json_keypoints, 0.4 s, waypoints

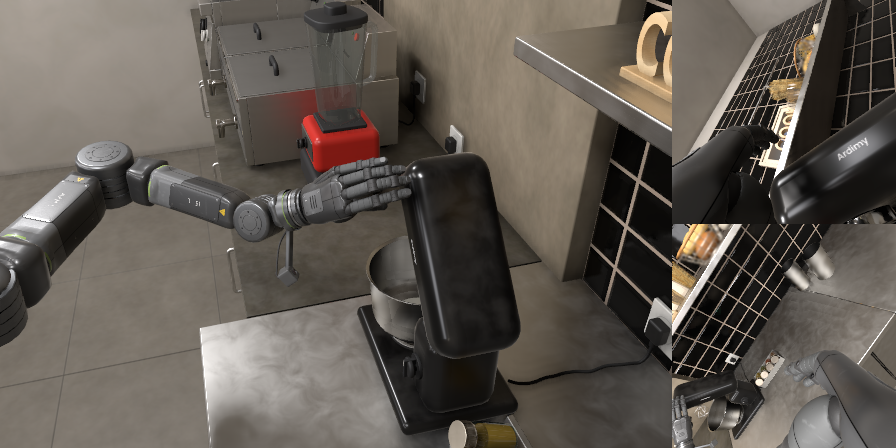R 385 -68 1364, -15 96 -24, 91 4 -42, 96, tips 15 -12 123, 21 106 124, 4 106 125, -13 107 122, -28 104 102. L 419 657 1237, 71 70 -1, -54 54 -65, 96, tips 15 23 117, 21 -117 118, 4 -118 118, -12 -118 115, -28 -114 95. Camera 771 -55 1717, -45 70 -55, 85 52 -4
{"right": {"points": [403.3, -182.7, 1392.6, 332.1, -70.1, 1388.0, 437.3, -65.4, 1339.3], "thumb": [14.9, -12.0, 123.1], "index": [21.1, 105.6, 124.2], "middle": [3.9, 106.3, 125.3], "ring": [-12.6, 106.7, 121.6], "little": [-28.2, 104.3, 102.2]}, "left": {"points": [333.8, 572.4, 1237.8, 388.2, 687.9, 1199.4, 450.5, 625.3, 1274.7], "thumb": [15.2, 23.2, 117.3], "index": [21.0, -116.8, 117.6], "middle": [3.9, -118.2, 118.1], "ring": [-12.2, -117.6, 115.2], "little": [-28.5, -114.3, 94.9]}}

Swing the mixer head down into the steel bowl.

{"right": {"points": [402.8, -183.3, 1392.5, 331.6, -70.7, 1388.2, 436.8, -65.8, 1339.4]}, "left": {"points": [344.0, 603.1, 1227.3, 400.0, 716.7, 1185.8, 458.1, 658.8, 1267.8], "thumb": [14.8, 20.1, 117.7], "index": [21.0, -114.0, 118.5], "middle": [3.9, -115.5, 119.1], "ring": [-12.2, -117.0, 115.7], "little": [-28.5, -113.8, 95.5]}}
